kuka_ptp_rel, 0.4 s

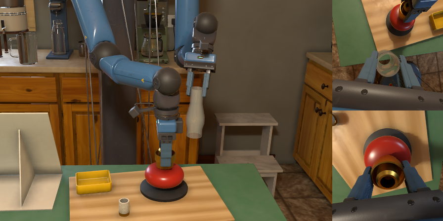R joints -13 27 69 0 -96 -56, 585 -95 118, 0 0 -100, -94 35 0, 57. L joints -16 3 126 10 -103 162, 472 62 256, 36 -28 -89, -62 -79 0, 39. Torso joints 845. Base. Camera 1519 -536 643, -85 40 -35, 42 91 3

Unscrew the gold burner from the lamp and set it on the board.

R: PTP_REL {A1 -0.05, A2 0.08, A3 -0.07, A4 -0.09, A5 -0.13, A6 -46.51}
R: GRIP(47.3)
L: GRIP(29.7)
